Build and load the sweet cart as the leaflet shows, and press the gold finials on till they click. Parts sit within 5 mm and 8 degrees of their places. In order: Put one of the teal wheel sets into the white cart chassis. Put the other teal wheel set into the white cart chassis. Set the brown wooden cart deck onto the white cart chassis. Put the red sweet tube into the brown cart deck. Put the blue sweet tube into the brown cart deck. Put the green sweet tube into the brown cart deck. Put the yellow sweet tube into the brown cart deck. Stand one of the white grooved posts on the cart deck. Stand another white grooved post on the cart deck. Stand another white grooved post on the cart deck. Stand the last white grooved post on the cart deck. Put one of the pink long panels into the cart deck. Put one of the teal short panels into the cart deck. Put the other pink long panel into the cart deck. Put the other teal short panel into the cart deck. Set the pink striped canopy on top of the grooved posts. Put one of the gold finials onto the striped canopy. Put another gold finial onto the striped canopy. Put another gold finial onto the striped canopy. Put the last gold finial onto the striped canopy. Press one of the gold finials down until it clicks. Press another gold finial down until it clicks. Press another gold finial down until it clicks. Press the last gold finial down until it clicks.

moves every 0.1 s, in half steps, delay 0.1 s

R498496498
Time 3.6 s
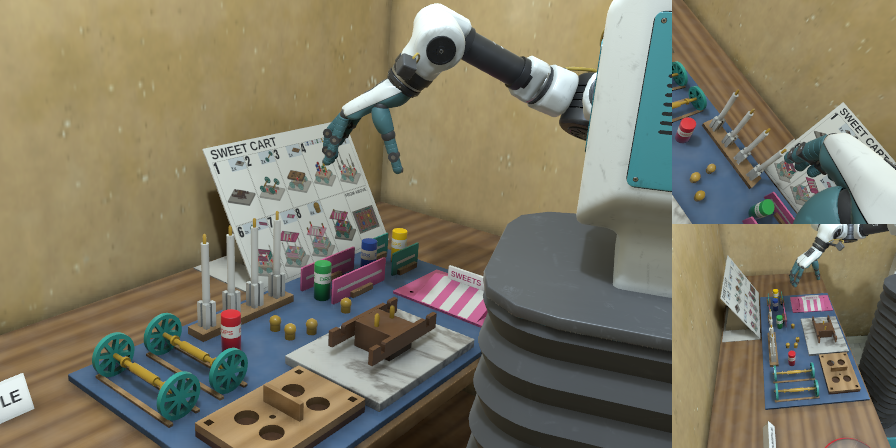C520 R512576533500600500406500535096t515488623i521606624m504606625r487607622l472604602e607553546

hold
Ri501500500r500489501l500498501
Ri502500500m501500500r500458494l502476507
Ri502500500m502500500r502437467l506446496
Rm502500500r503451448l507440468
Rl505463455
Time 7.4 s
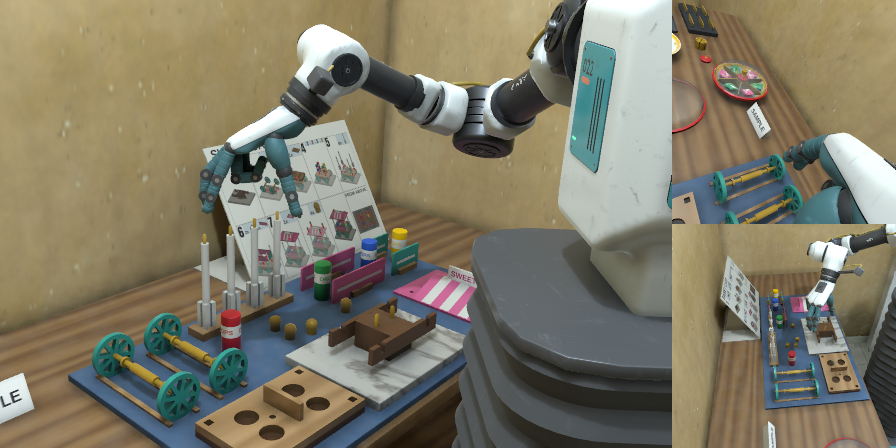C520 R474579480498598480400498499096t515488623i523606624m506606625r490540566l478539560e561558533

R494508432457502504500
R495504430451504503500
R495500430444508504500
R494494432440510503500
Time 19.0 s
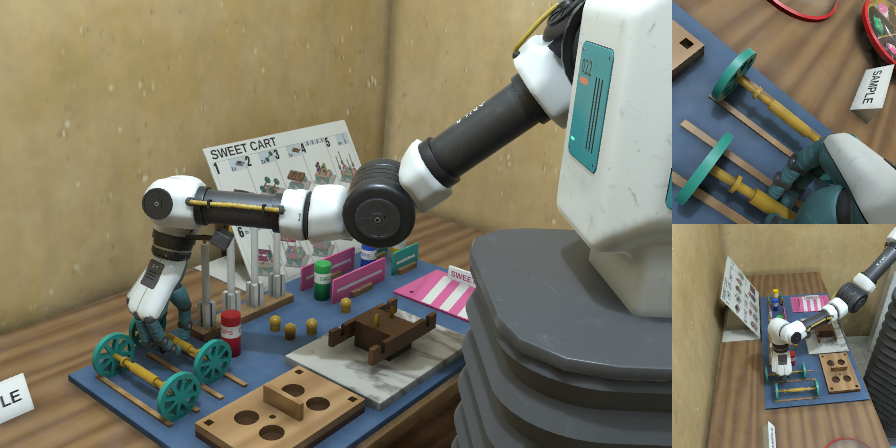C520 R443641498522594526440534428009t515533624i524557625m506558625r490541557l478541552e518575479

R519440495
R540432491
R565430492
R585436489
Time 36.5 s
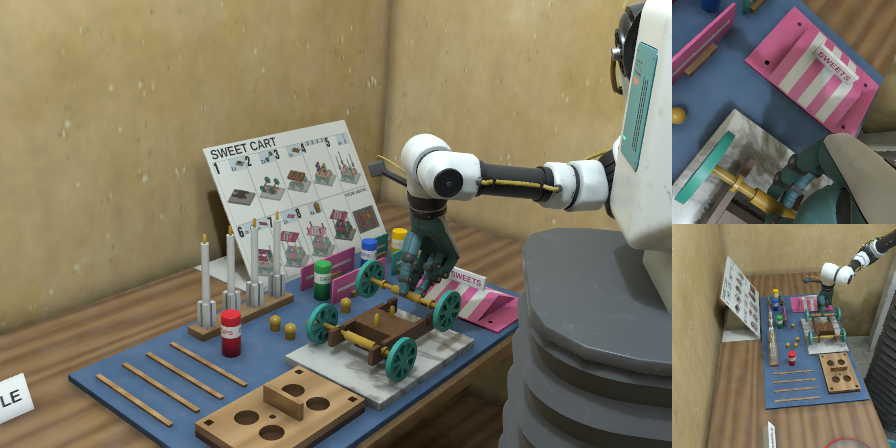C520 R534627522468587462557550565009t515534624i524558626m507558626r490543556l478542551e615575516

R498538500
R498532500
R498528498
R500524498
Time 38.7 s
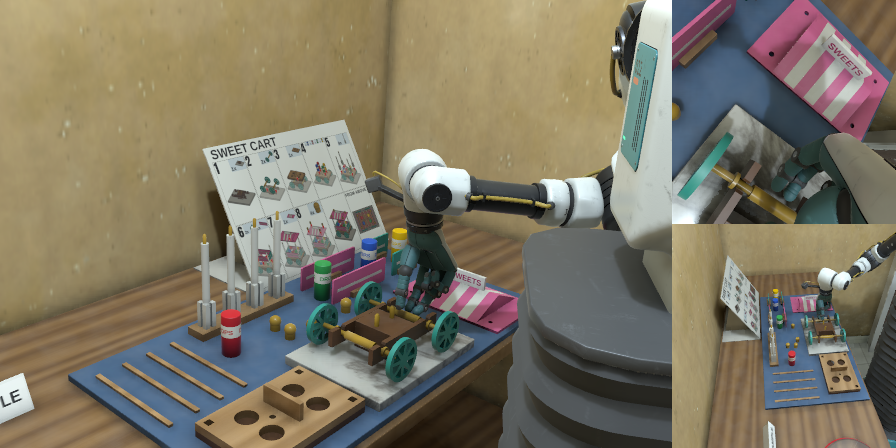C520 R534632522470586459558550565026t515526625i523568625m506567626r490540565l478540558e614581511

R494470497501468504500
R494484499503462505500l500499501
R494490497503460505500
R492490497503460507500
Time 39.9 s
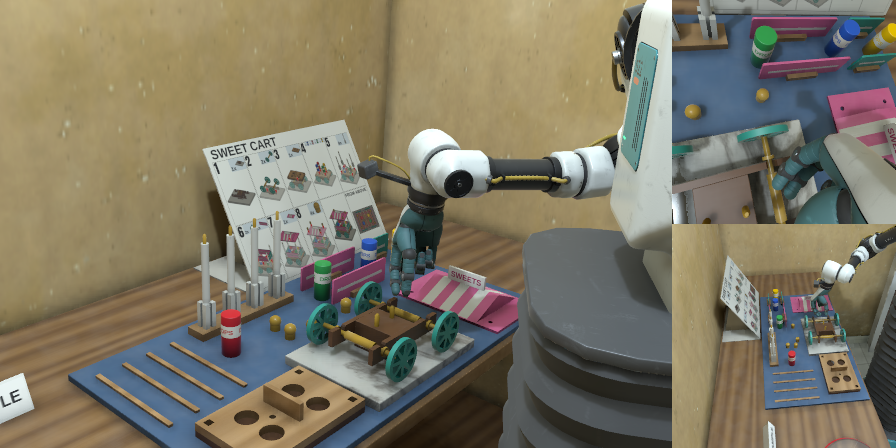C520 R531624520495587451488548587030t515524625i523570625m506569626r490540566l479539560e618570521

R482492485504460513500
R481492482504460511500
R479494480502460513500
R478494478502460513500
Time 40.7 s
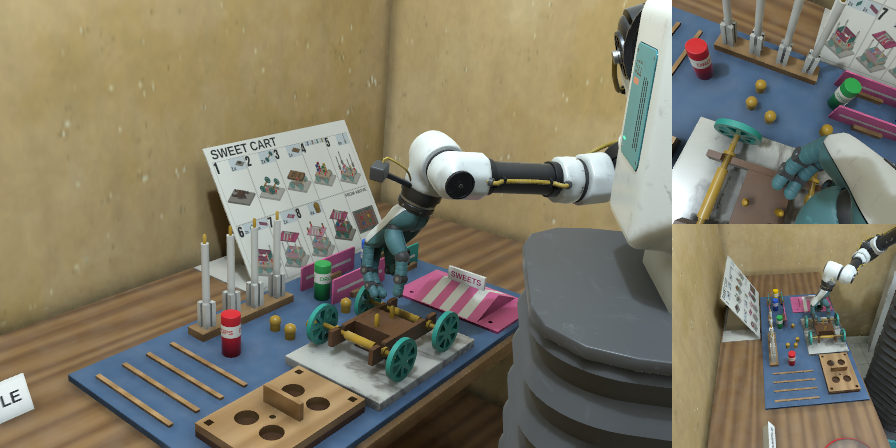C520 R523623513506589455437538567030t515524625i523570625m506569626r490540566l479539560e618572518

R464500461502462513500
R463500459502460513500
R464502455502460513500
R464500455502460511500
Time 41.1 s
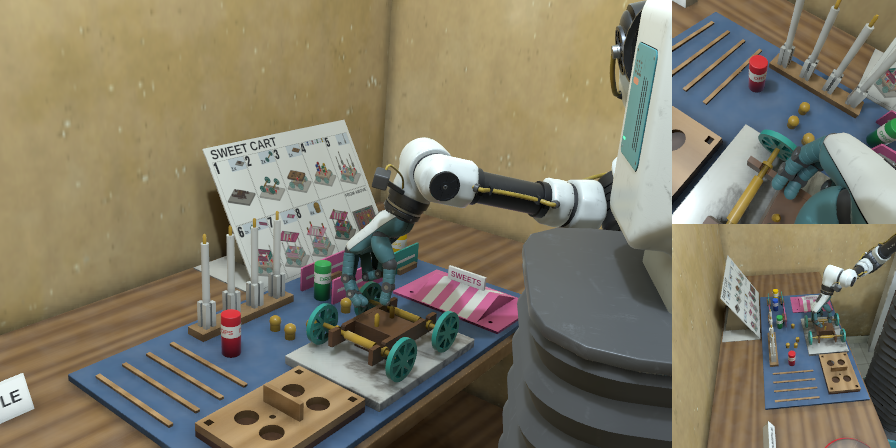C520 R517623505510590459418531548030t515524625i523570625m506569626r490540566l479539560e613583509

R464502453502460511500
R462502452502460513500
R464504453502460513500
R466504455502460513500
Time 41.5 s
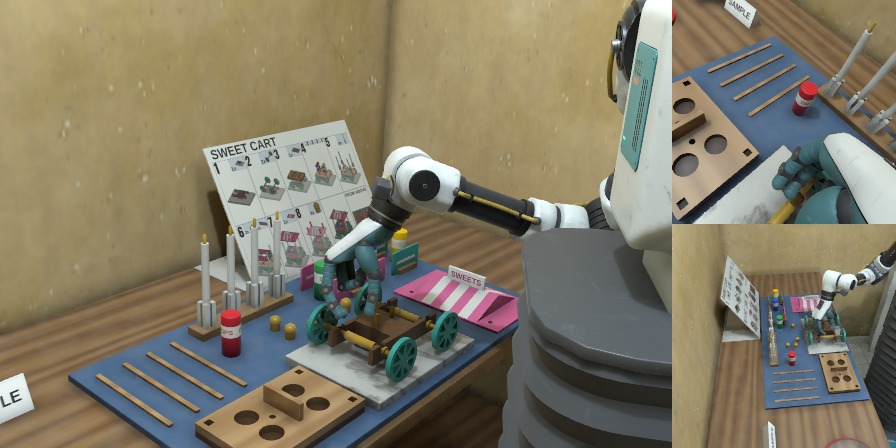C520 R510624497514592463406524524030t515524625i523570625m506569626r490540566l479539560e605591498

R466504453502460513500
R466504453502460513500
R468504453500460512500
R470504454500460512500
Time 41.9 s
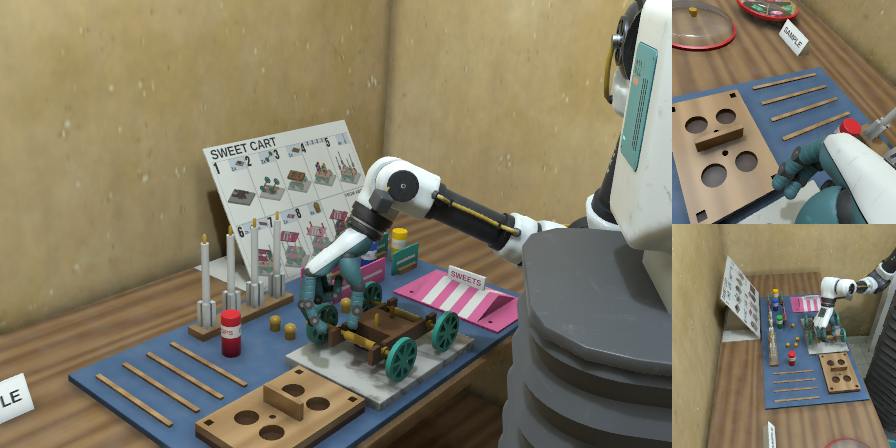C520 R503625488516594468401516498030t515524625i523570625m506569626r490540566l479539560e596596489

R468504453500460512500
R468502451502460513500
R470502452500460510500
R470504452500458510500
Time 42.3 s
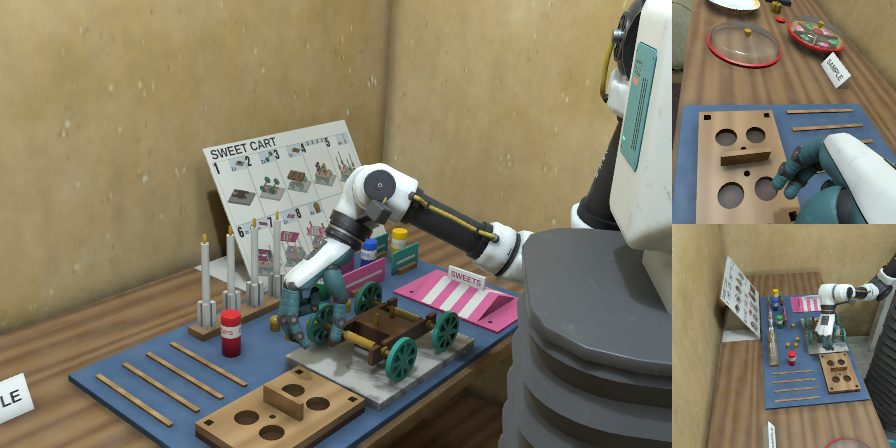C520 R497627479516595473405508471030t515524625i523570625m506569626r490540566l479539560e587598481

R470504454501460508500
R472504454501460508500
R472502452501460506500
R472502452501458506500
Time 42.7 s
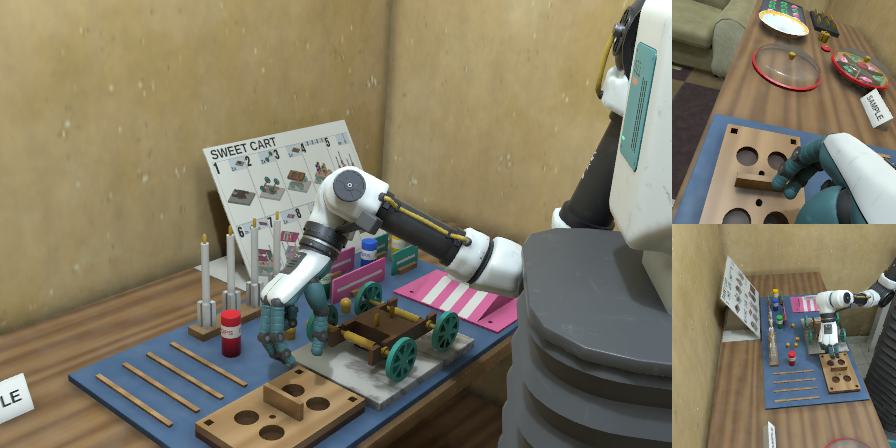C520 R492628470518596478416503445030t515524625i523570625m506569626r490540566l479539560e577598474

R472502452501458506500
R475504457501462504500
R483502470502476502500
hold
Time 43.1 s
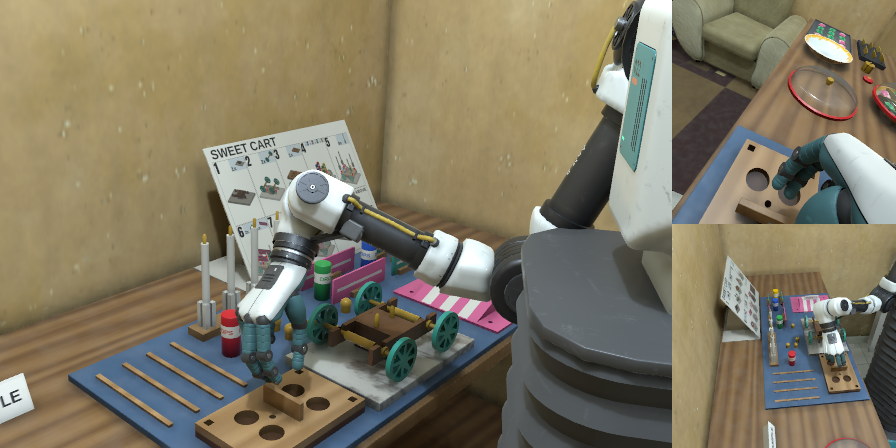C520 R486629462520597483434501425030t515524625i523570625m506569626r490540566l479539560e566596466

R502496498500498500500
hold
R502496498
R501494496
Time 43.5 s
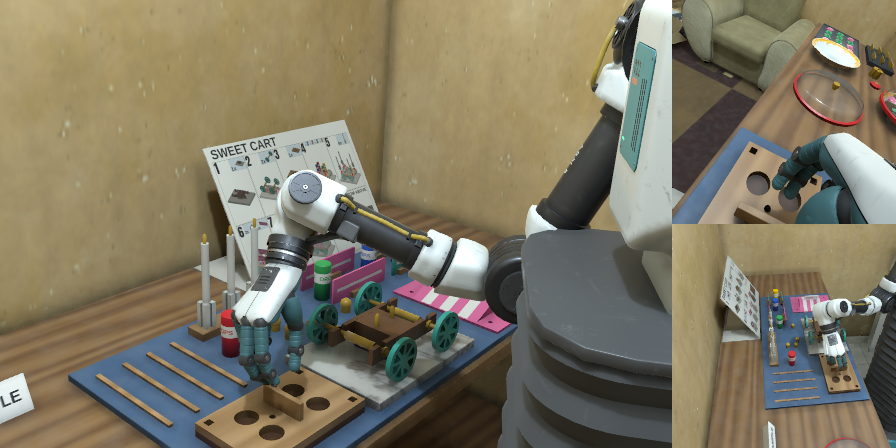C520 R486629462520597484436501423030t515524625i523570625m506569626r490540566l479539560e564595465

R499484496e502486500
R500472498e502474502
R500470500e502470502
hold
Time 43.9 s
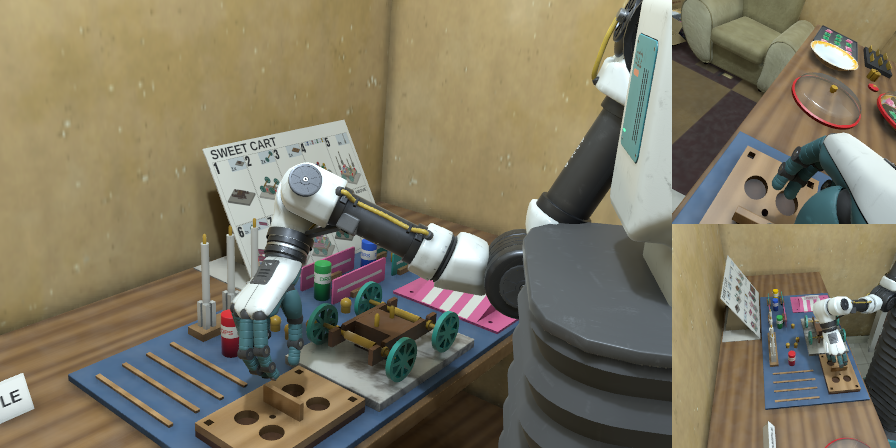C520 R486626461520597484436500423030t515524625i523570625m506569626r490540566l479539560e563593465

R502498498
hold
hold
hold
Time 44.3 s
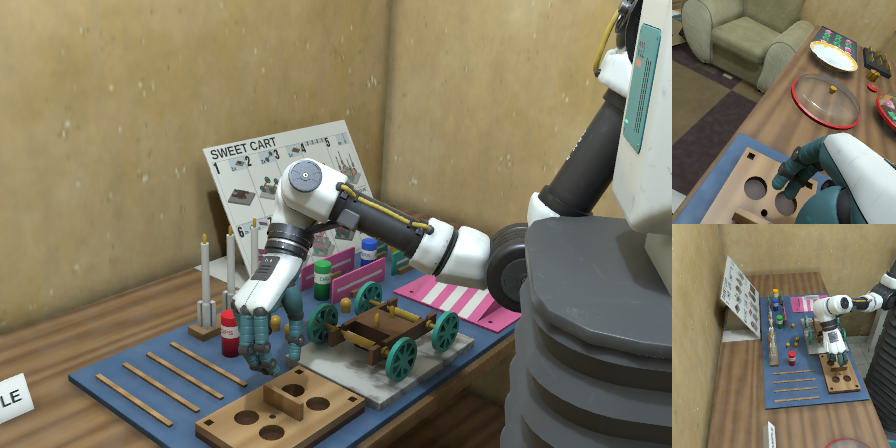C520 R486625461520597484436501423030t515524625i523570625m506569626r490540566l479539560e564591465

R500500498
R500518498
R502540498500500502500t500504500i500496500m500496500
R502554498t501508498i500497499m500496498r500500499l500500499
R502558498t500503500i500497500m500497500r501500500l501500500
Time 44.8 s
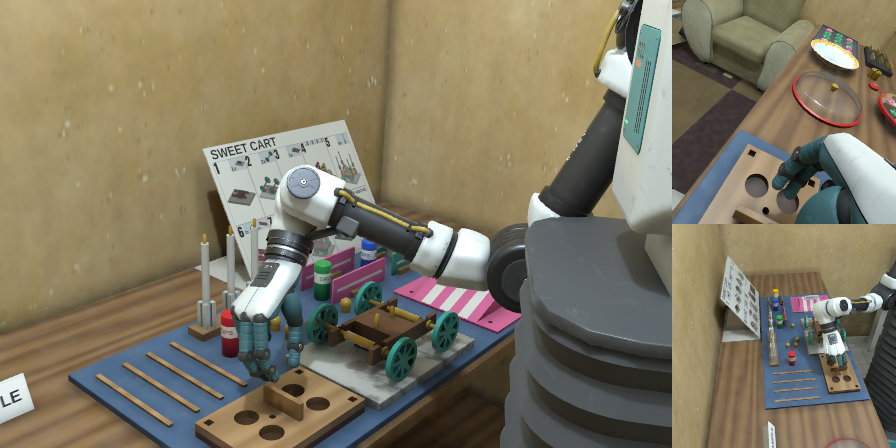C520 R486629461520597484436500423028t515525625i523569626m506568626r490540566l479539560e564591465

R502546498t501508498i500496499m500496498r500500499l501501499
R502534498t500498501i500499501m500500501r500500501l500501500
R500516498m500501500
Rt499496501i500501500l500500501
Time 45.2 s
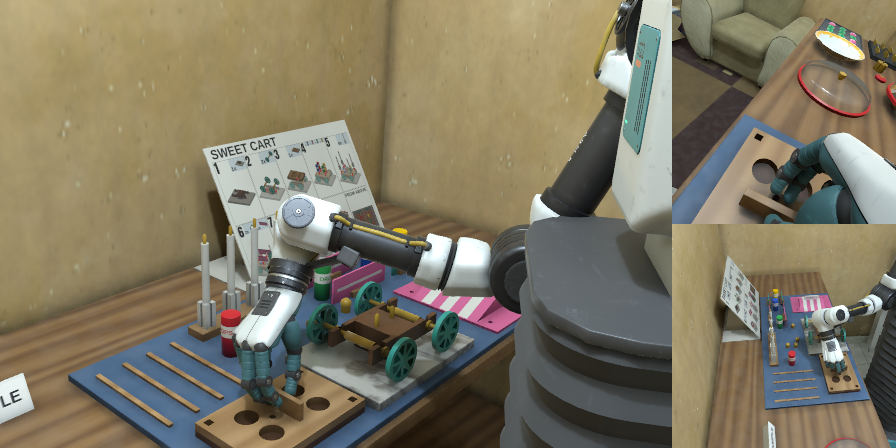C520 R486639462520597483436500423017t516532623i523564625m506564625r490540566l479539559e565591465

hold
Rt500505500i500494500m500496500
Ri500496500
Rt500505500i500495500m500496500
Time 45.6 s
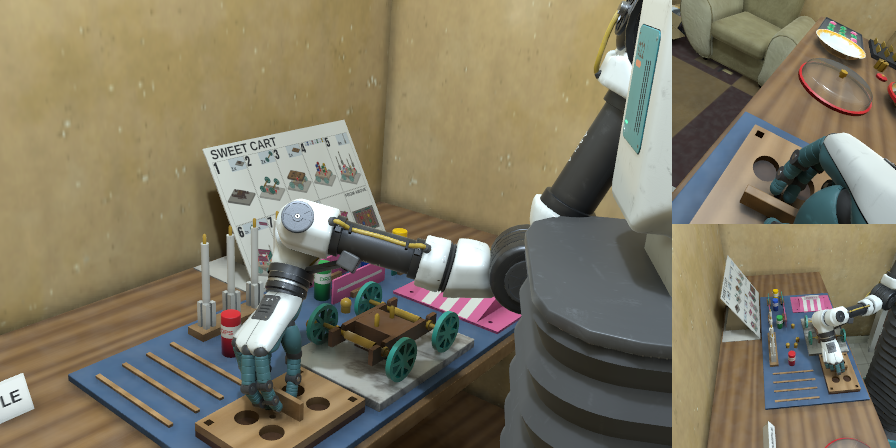C520 R486640462519597483436500423017t515531625i523562626m506563625r490540567l479539560e565591465

Rt500505500i500494500m500495500
Rt500505500
Rt500505500i500494500m500495500
Rt500499500i500495500m500495500
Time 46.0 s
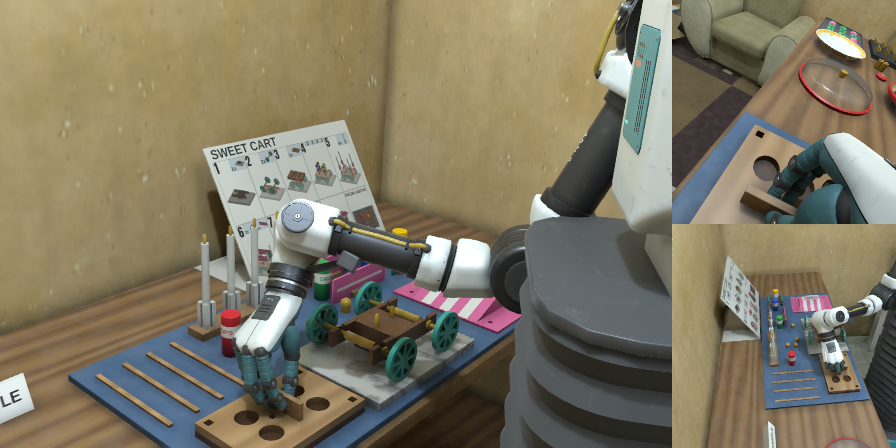C520 R486640462519597483436500423006t515536625i524557626m506558625r490540567l479539560e565591465

Ri500499499m500495500
Rt500509497i499496498m500498499r500500499l500500499
Rt502520493i498492497m500496497r500500497l500500498
Rt503528489i497488496m499492495l501500497
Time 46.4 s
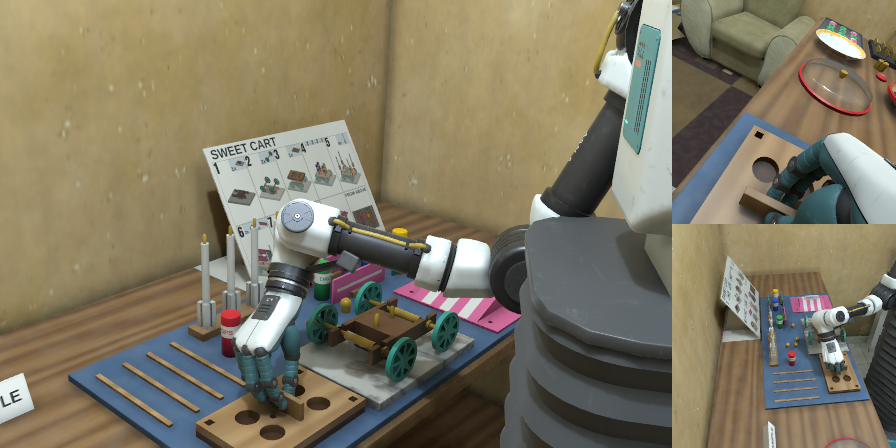C520 R486640462520597483436500423004t515536625i524555625m506555625r490540566l479539559e565591465

Rt503528488i497487494m499490494r500500497
Rt503526489i497486494r500500497l501500497
Rr500500497
Rr500500497l500500498
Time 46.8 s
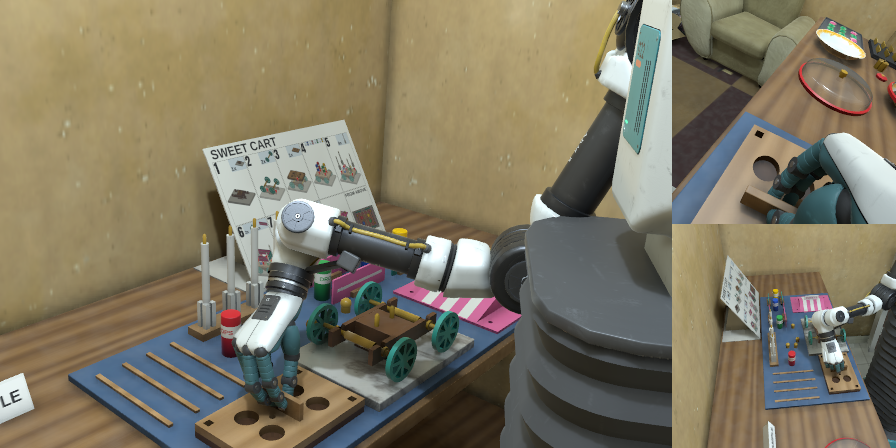C520 R486640462520597483436500423002t515538624i523555626m506555625r490540562l479539556e565591465

Rr500500497l500500498
hold
Rr500501497l500501498
hold
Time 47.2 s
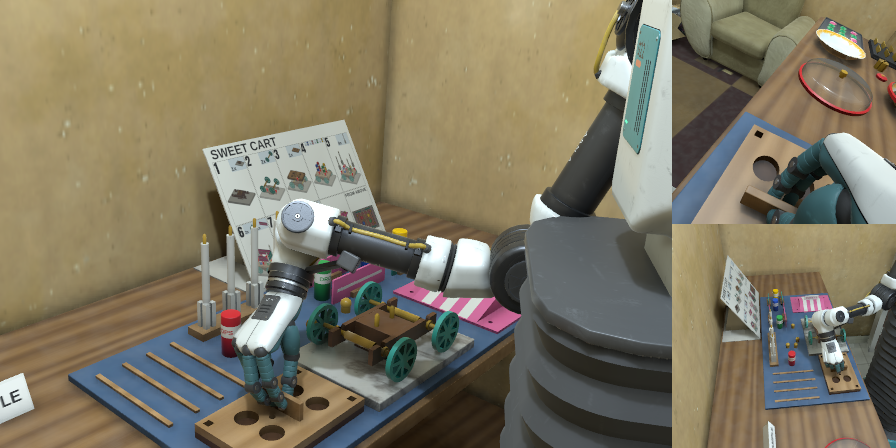C520 R486640462520597483436500423002t515538624i523555626m506555625r490540559l479540553e565591465

R502496498
R504496499r499501499l500501499
hold
hold
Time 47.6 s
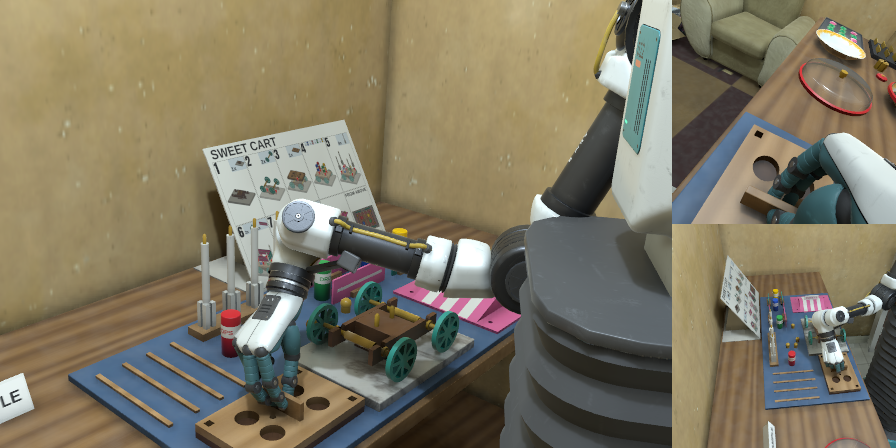C520 R486640462520597483436500423002t515538624i523555626m506556625r490541557l478541552e565591465

Rr500502499
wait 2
R500480498
R502462498
R505436505
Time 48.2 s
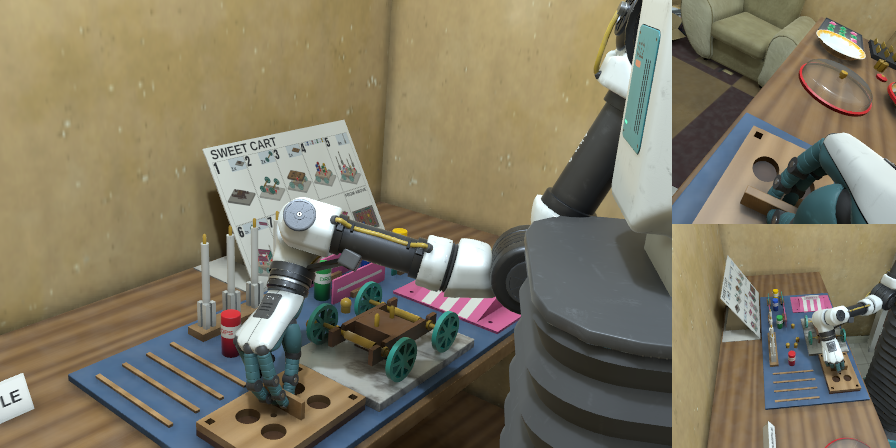C520 R487638462520597483436500424002t515538624i523555626m506556625r490543556l478541551e565591465

R514418515
R528408536
R543412553
R554428569
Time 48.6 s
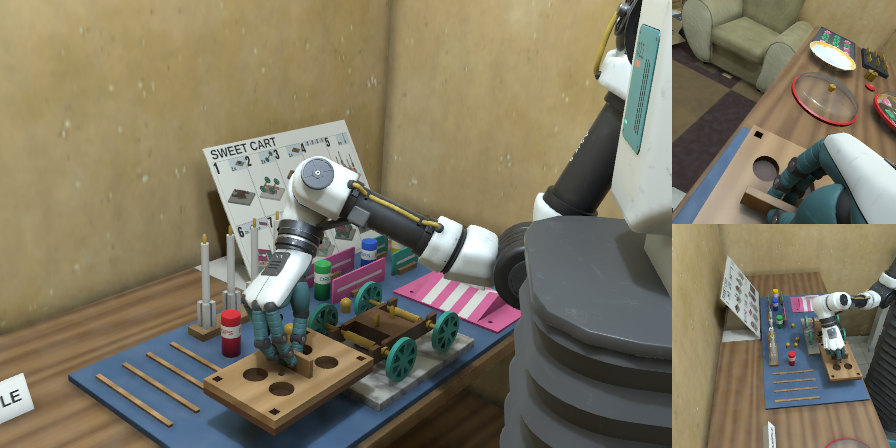C520 R490623466519597484436500424002t515538624i523555626m506556625r490543556l478541551e567592469

R561438578
R566450585500502500500
R568458586
R570470586
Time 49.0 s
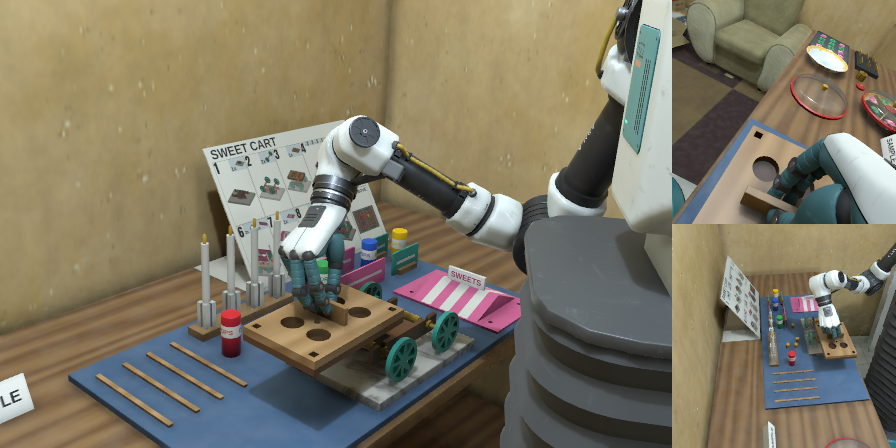C520 R502612482519597484435500424002t515538624i523555626m506556625r490543556l478541551e578589490

R570478586
R569492588
R567504588
R557518578
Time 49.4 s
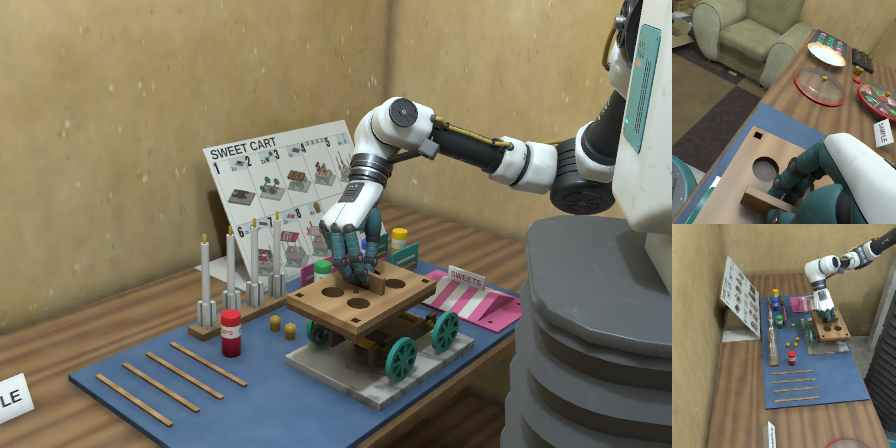C520 R515610500519597484435500424002t515538624i523555626m506556625r490543556l478541551e597574517

R544524561
R524518533
R510506512500500498500
hold
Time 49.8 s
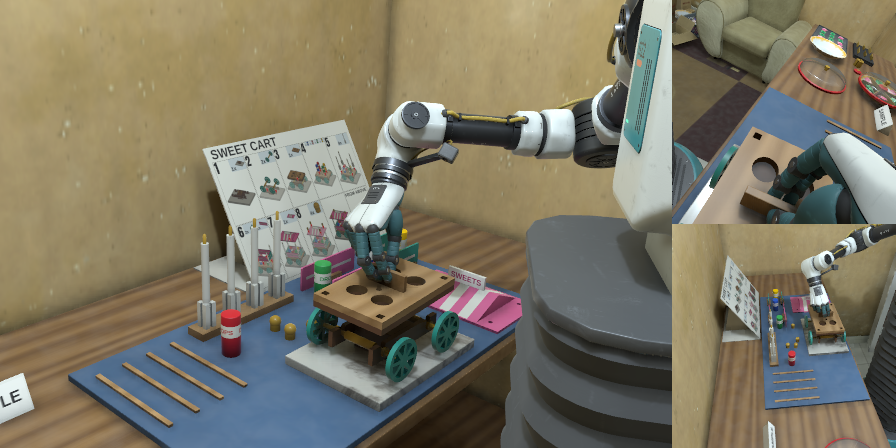C520 R523614510519597483435499424002t515538624i523555626m506556625r490543556l478541551e606559529

hold
hold
hold
R498510498496504499500
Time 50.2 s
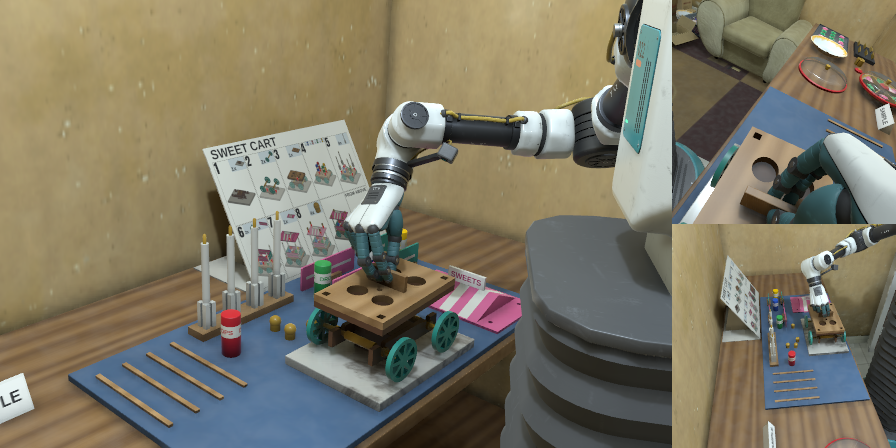C520 R523614510519597483435500424002t515538624i523555626m506556625r490543556l478541551e606559529

R498520498492506501500
R498518498494506501500
R498506498
R500506498
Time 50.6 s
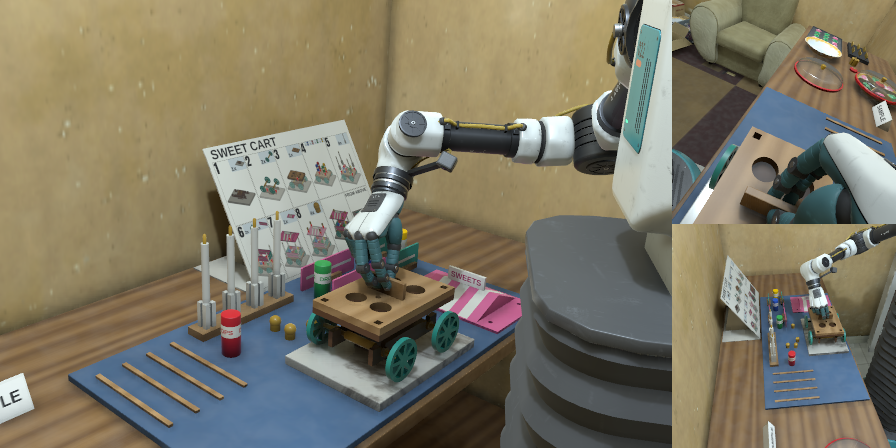C520 R523617510519596479432497426002t515538624i523555626m506556625r490543556l478541551e606561527

R501512496
R500520498
R498522498
R498522498
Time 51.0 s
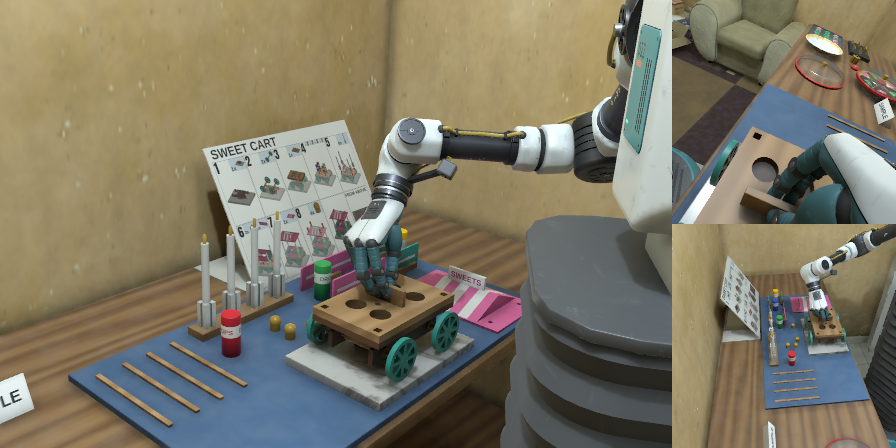C520 R523621510519596479432497426002t515538624i523555626m506556625r490543556l478541551e606564525

R498516498
R500506498
hold
hold
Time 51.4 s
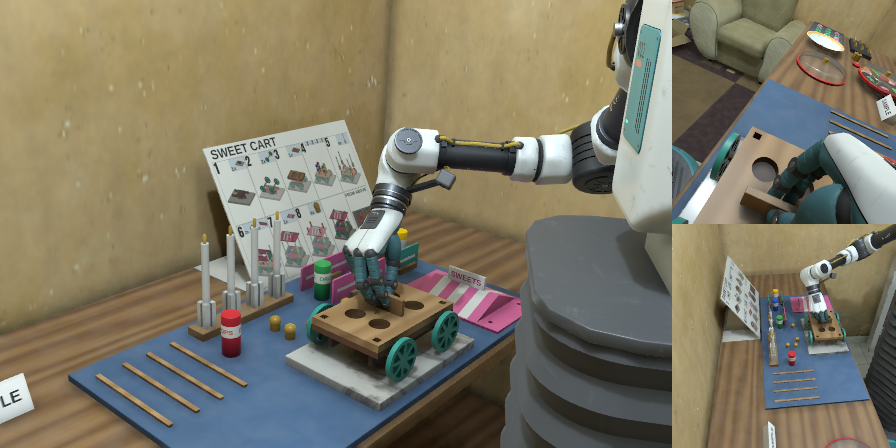C520 R523624510519596479432497426002t515538624i523555626m506556625r490543556l478541551e605568523

R500498498t502513495i499493497m500494497
Rt501500500i500499500m500499500
Rt500498500i500502500m500502500
Rt500496500i500504500m500504500
Rt500492500i500511500m500510500r500499502l500499502
Rt500492499i500509499m500508500r500497503l500499504
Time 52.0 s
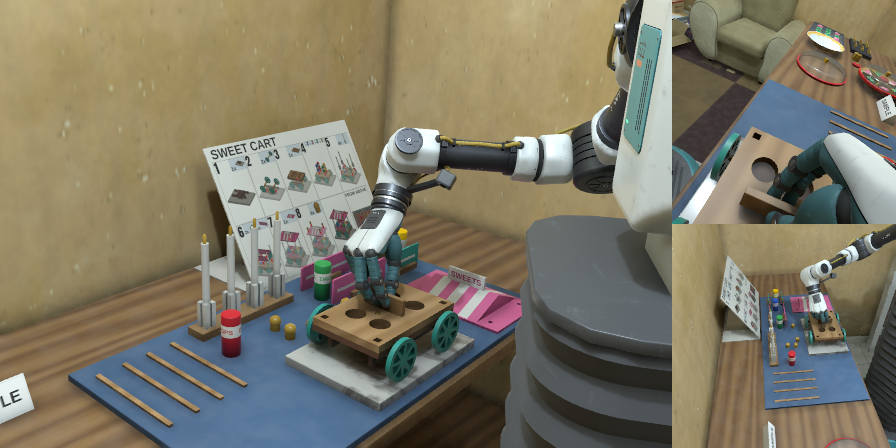C520 R523624510519596479432497426008t515535625i523557626m506558625r490543556l478541551e605567523

Rt500495500m500504500r500498506l500499503
Rt500499500i500501500r500499504l501499505
R498484498
R498464498r500500502l501499504
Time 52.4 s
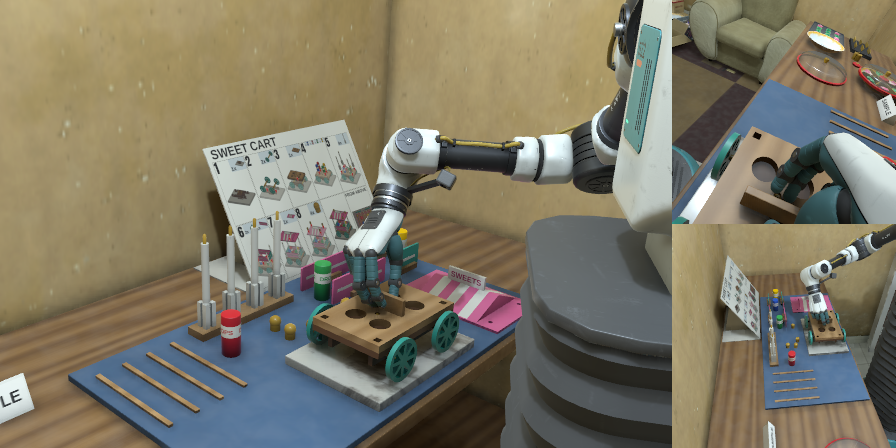C520 R523624510519596479432497426023t515528624i524566625m506565625r490540561l478540556e605567523

R486450497502504500500r500500502l500500502
R465450493504510503500r500500502l500500501
R433464488507516505500t500488500i500512500m500512500r500500502
R405478485509520508500t500486500i500514500m500514500r500500502
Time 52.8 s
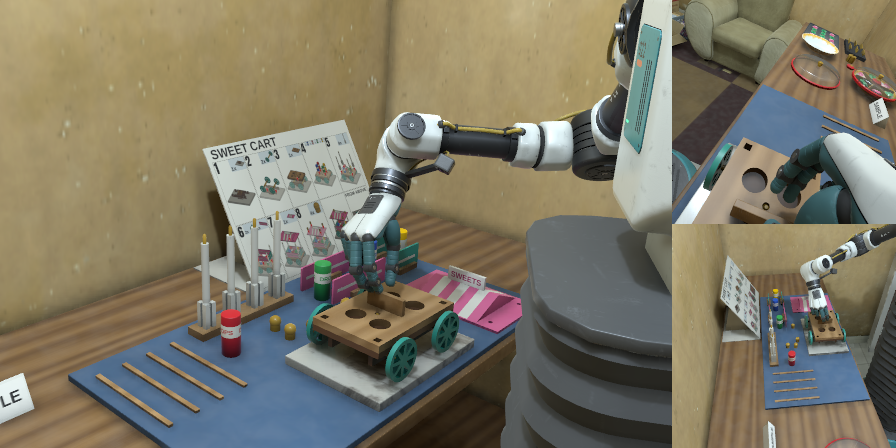C520 R520617510517596480430498428022t515528624i523566626m506565625r490540564l478539559e605564526

R387490485511524508500
R379498486513526508500
R378506488515526509500
R382512490517528507500
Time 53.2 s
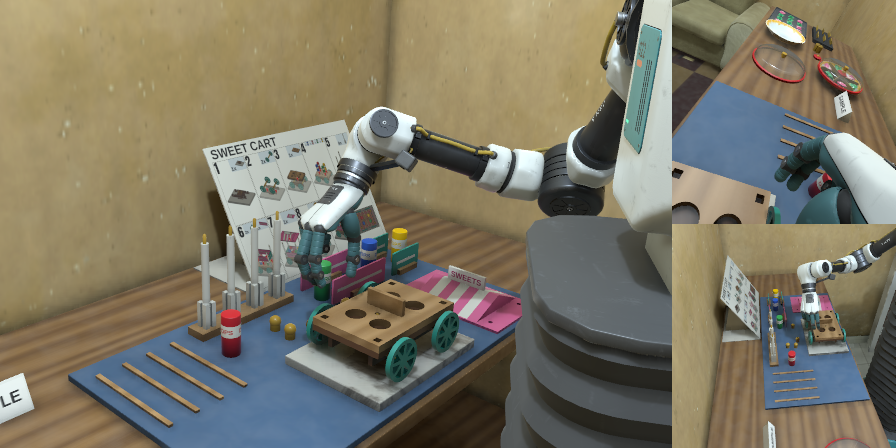C520 R500615508509598484420498440049t515515624i524579626m506579625r490540566l479539559e589578513

R383520495517530507500
R385526495519532508500
R395530497517528507500
R411532498515522505500
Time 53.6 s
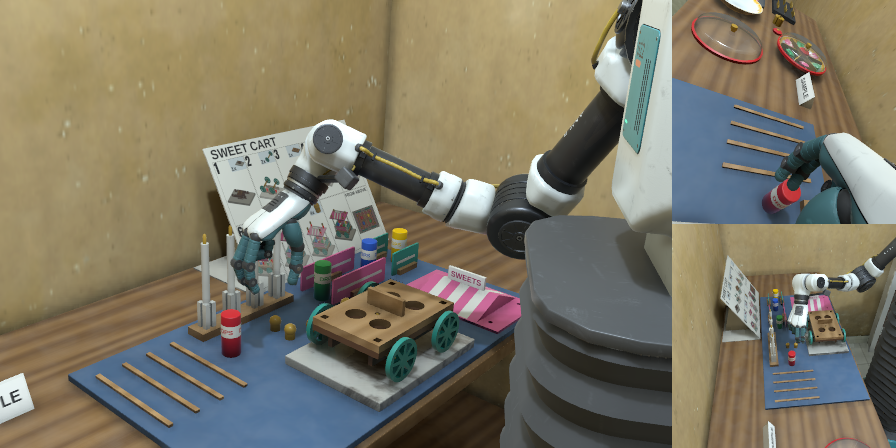C520 R476619507503600493410500457050t515514624i524579626m506579625r490540566l479539559e568584495

R439526501511514504500
R469514500
hold
hold
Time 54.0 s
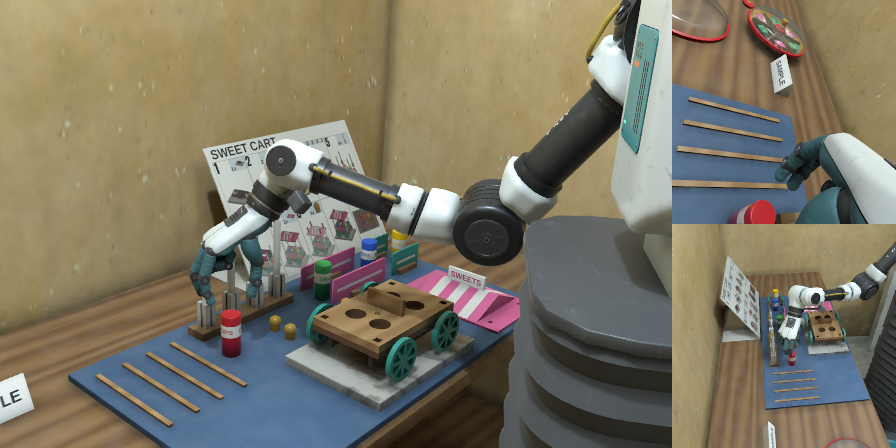C520 R462624507500600500406500466050t515514624i524579626m506579625r490540566l479539559e556583486

hold
hold
hold
R502520498
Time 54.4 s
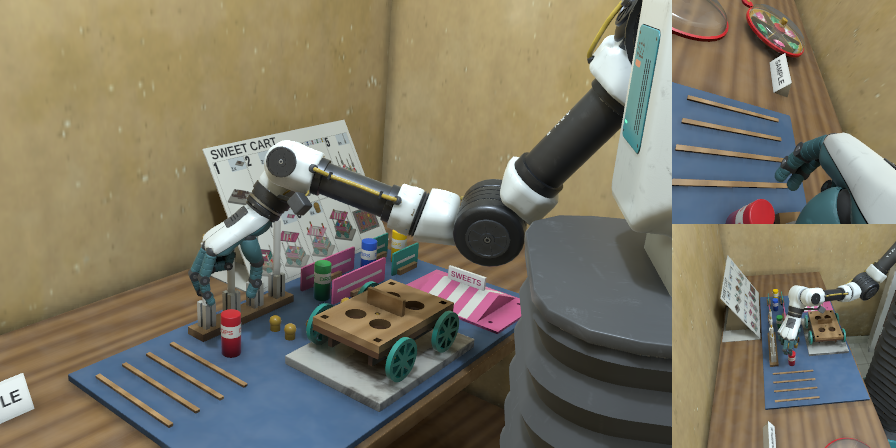C520 R462624507500600500406500466050t515514624i524579626m506579625r490540566l479539559e556583486

R502542500t500504500i500496500m500496500
R504552499t500506500i500498500m500498500
R502538498t500503500i500497500m500497500
R502520498t500505500i500497500
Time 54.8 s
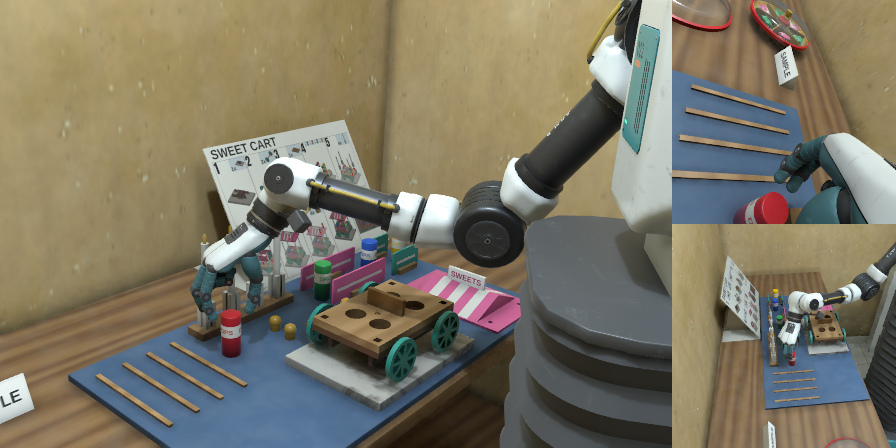C520 R462632508500600500406500466043t515519624i524577626m506576625r490540566l479539559e556583485

Rt500499500i500498500
R500496498t500499500
Rt500504500i500494500m500496500
Rt500505500
Ri500494500m500495500
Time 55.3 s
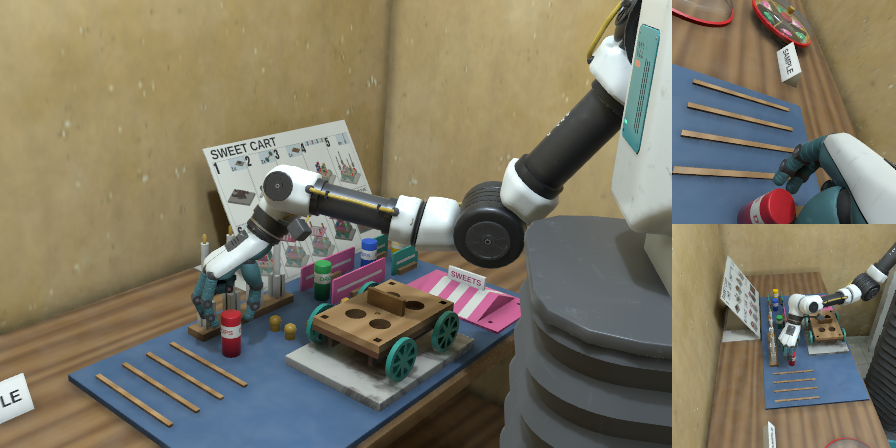C520 R462634508500600500406500466039t515520624i524573626m506574625r490540566l479539559e556583485

Rt500504500i500494500m500496500
Rt500504500i500494500m500496500
Rt500499500i500499499m500496500
Rt500499500m500496500
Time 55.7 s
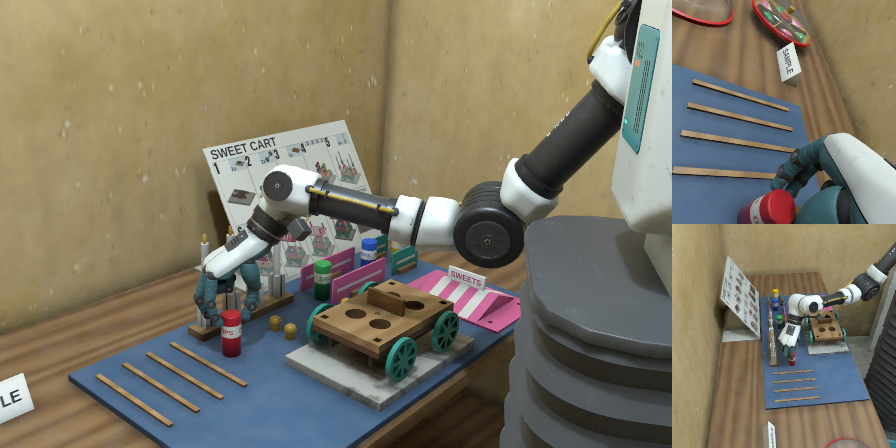C520 R462634508500600500406500466028t515524625i524567626m506568625r490540566l479539559e556583485

Rm500495500
Rt500503499m501500500
Rt501508498i500497500m500499499r500500499
Rt501513497i499495499m500497498r500500497l501500497
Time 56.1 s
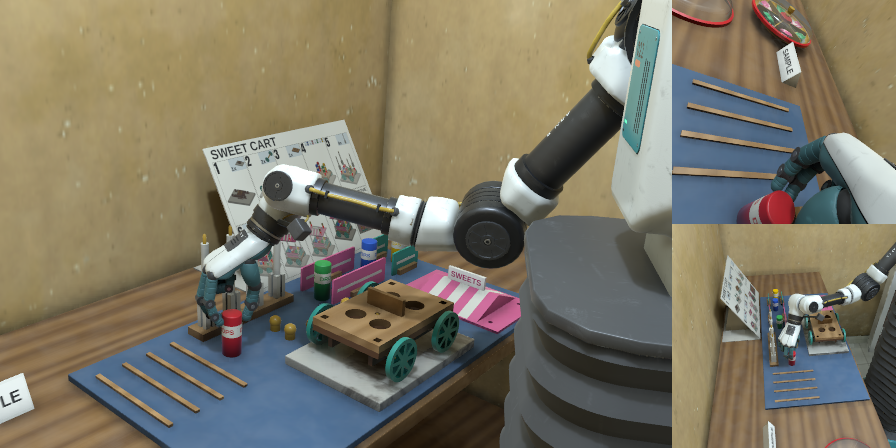C520 R462634508500600500406500466028t515523625i524567625m506565625r490540566l479539559e556583485

Rt501510498
Rt500508499r500500497
Rr500500497l501500498
Ri500496499l500500498
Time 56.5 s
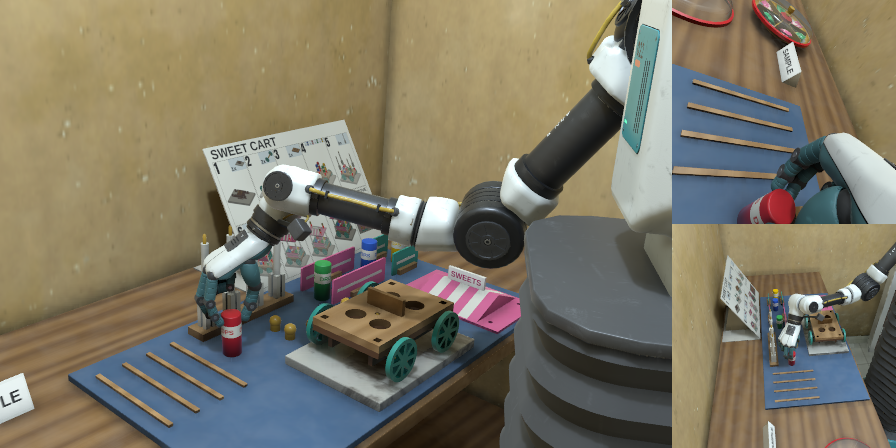C520 R462634508500600500406500466026t515525624i523566625m506566625r490540563l479539557e556583485

Rt501509498r500500497l500500498
Rl500500498
Rr500501497l500501498
R502488498
R502472498
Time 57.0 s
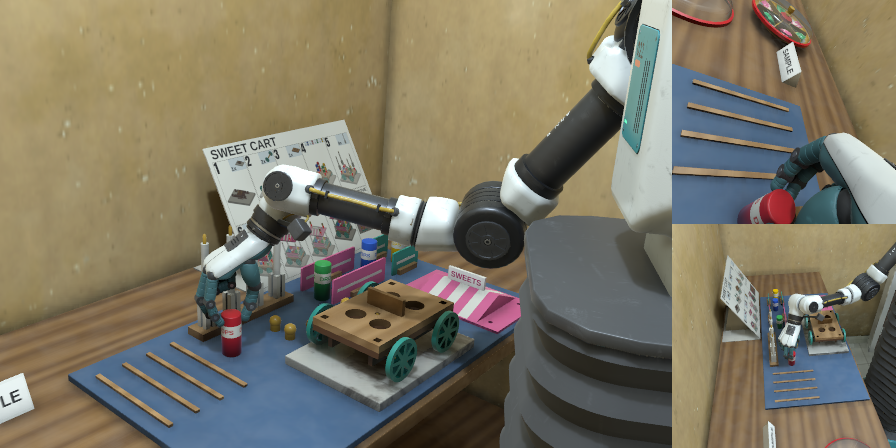C520 R462634508500600500406500466026t515525624i524566625m506566625r490540559l479540553e556583485

R507452497500508500500r499501499l500501498
R519436495500520500500
R540432491500530500500
R561434491500536500500t501509498i499495499m500495499r500501499l500501500
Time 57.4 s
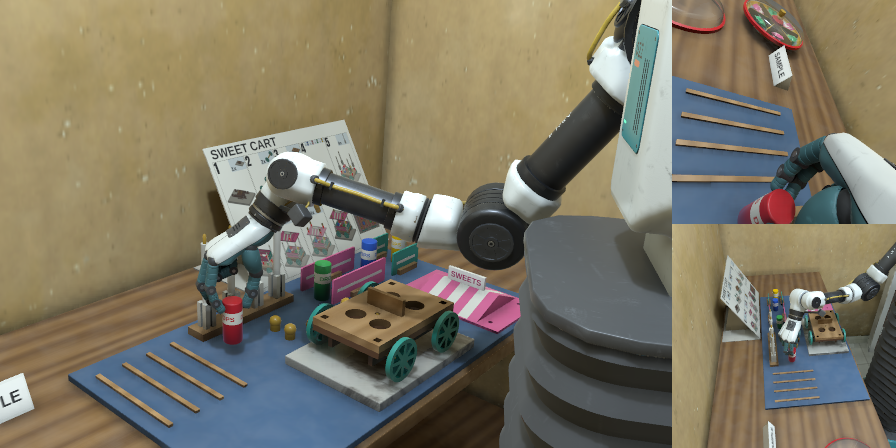C520 R463626507500600500404500472026t515525624i524566625m506566625r490541557l478541551e559584485

R579440490500540500500t501511498i499494499
R591444492500542500500t501512497m500494498r500501499
R598450496500542498500
R604454499500540498500
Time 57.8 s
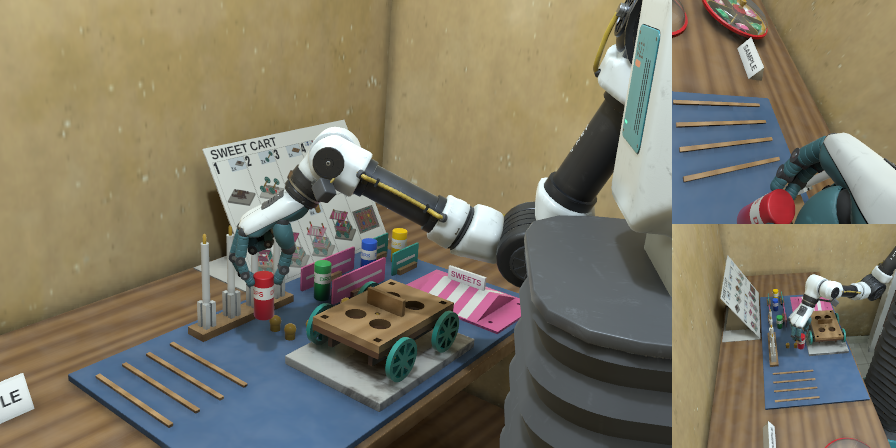C520 R478615506499600500400499498025t515525624i524566625m507566625r490542556l478542551e573591483

R608458499500540498500
R608462498500540500500
R602476496500540500500
R589496492500536498500
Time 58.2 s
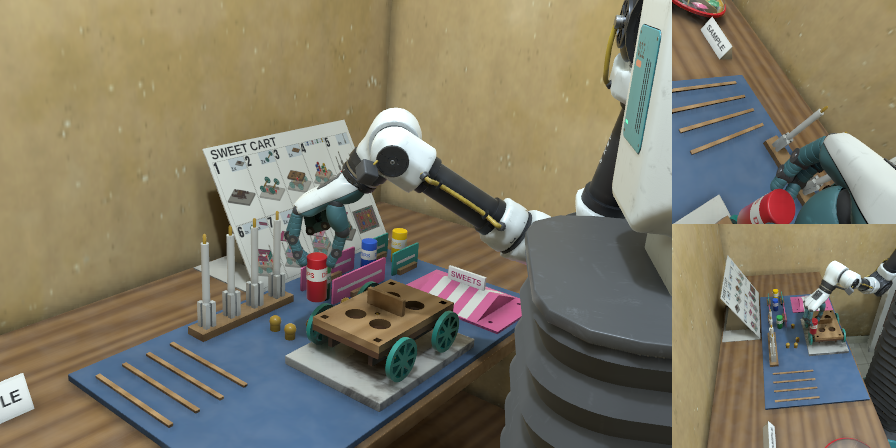C520 R499606506499600500403499526025t515526624i524566625m507566625r490543556l478542551e592593484

R563508491500526498500
R530506493
hold
R498500500500500498500t501508499i499495499m499496499
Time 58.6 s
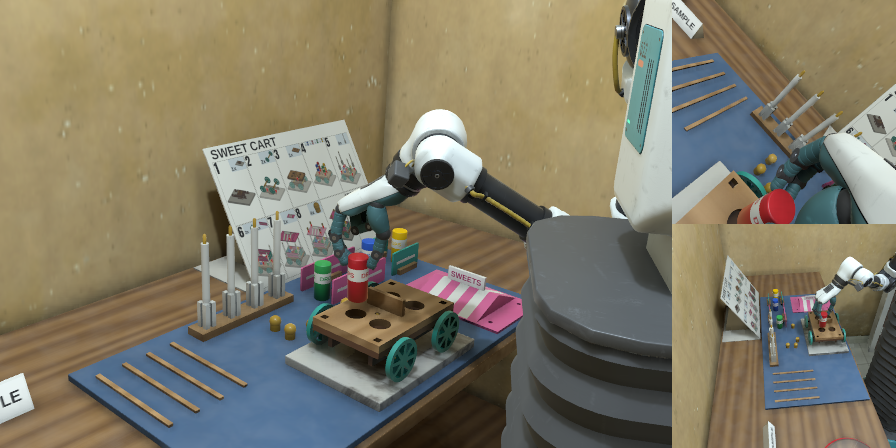C520 R512606505499600501410499543025t515526624i524566625m507566625r490543556l478542551e604594481

hold
R498502498m500496498
R499514496500500502500
R499528496499500504500
